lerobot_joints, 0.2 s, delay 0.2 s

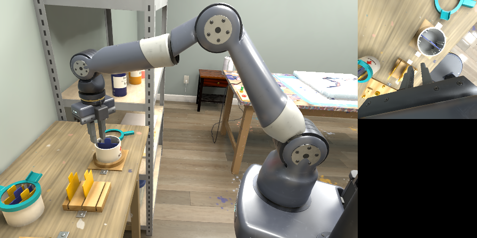R joints -13 48 57 0 75 30, 615 124 144, 0 0 -100, -30 -95 0, 20. Torso joints 511. Camera 194 591 536, 29 -83 -47, -93 -36 6
{"j1.pos": -12.6, "j2.pos": 47.8, "j3.pos": 56.9, "j4.pos": -0.2, "j5.pos": 75.3, "j6.pos": 30.0, "grip.pos": 18, "t1.pos": 510.6}

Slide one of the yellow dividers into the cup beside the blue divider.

{"j1.pos": -19.0, "j2.pos": 47.5, "j3.pos": 57.2, "j4.pos": 0.2, "j5.pos": 75.4, "j6.pos": 71.0, "grip.pos": 18, "t1.pos": 510.6}
